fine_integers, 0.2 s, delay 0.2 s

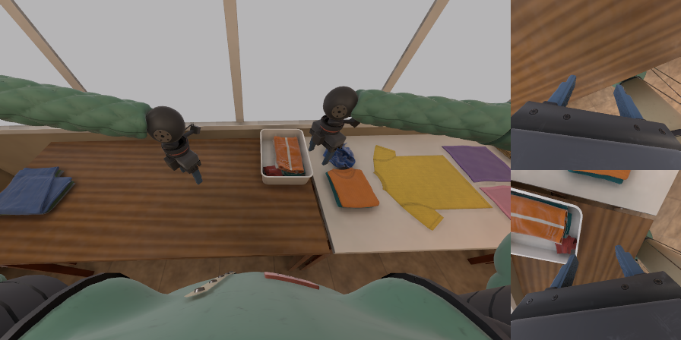R 573 -237 322, 0 0 -100, -89 -45 1, 69. L 481 221 322, 1 0 -100, -62 -79 -1, 70. Base. Head 0 52. Camera 137 0 795, 61 0 -79, 0 -100 0
57283,-23666,32228,26686,-16485,-32,6865,48126,22068,32176,-29639,10241,-83,7041,0,0,0,3,9085

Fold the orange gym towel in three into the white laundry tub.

done
